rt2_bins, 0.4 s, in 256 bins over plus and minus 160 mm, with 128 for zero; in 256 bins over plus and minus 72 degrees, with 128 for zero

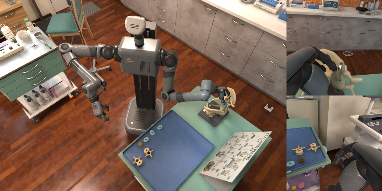R 484 -146 224, -12 45 -89, 99 15 -6, 28, tips 17 16 108, 27 77 109, 6 43 74, -13 40 67. L 245 632 233, 37 52 -77, 88 -47 10, 23, tips 16 -20 124, 26 -72 125, 6 -45 64, -14 -43 56. Base. Camera 1076 241 1389, -56 -13 -82, -18 98 -3

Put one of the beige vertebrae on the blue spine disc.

0 128 128 128 128 128 128 182 128 128 128 128 128 128 128 128 128 128 128 128 128 128 104 128 128 128 235 128 128 128 128 128 128 128 128 128 128 128 128 128 128 128
